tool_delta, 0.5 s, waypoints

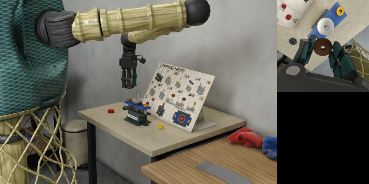R -43 507 1903, 0 100 0, -43 1 -90, 46. Base. Camera 708, 0 28 96, 100 -1 0

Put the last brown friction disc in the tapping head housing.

R520499484500501500491
